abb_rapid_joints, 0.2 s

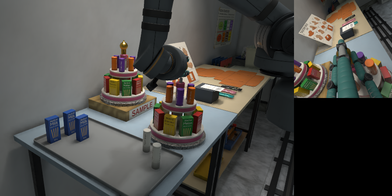R joints -52 25 49 127 -99 93 136, 463 -25 274, 16 -96 -23, -96 -21 19, 36. Torso joints 792. Base. Camera 113 723 447, 52 -78 -34, -82 -57 4
MoveAbsJ [-52.3,24.9,48.7,126.9,-99.2,93.1,136.4], vmax, fine, tool0;
g_MoveTo 36.4;
Set_torso [791.5];
Set_base [0.0,0.0,0.0];

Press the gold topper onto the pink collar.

MoveAbsJ [-52.4,25.1,49.3,126.8,-98.9,92.1,137.4], vmax, fine, tool0;
g_MoveTo 25.0;
Set_base [0.0,-0.1,0.0];
